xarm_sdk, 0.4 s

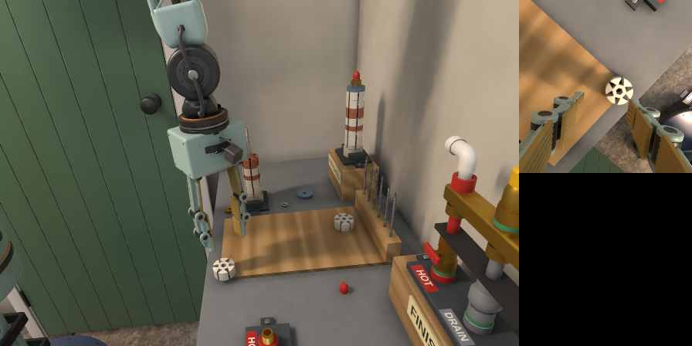R 650 -6 102, 1 -1 -100, -83 -56 0, 64. Base. Camera 737 -580 534, 0 89 -46, 100 -5 -9
arm.set_servo_cartesian([650.3, -5.7, 101.7, -179.8, -0.7, -56.2])
arm.set_gripper_position(308)
base.move(0.0, 0.0, 0.0)

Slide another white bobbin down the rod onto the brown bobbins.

arm.set_servo_cartesian([641.2, -31.3, 91.0, -180.1, -0.1, -55.2])
base.move(0.0, 0.1, 0.0)
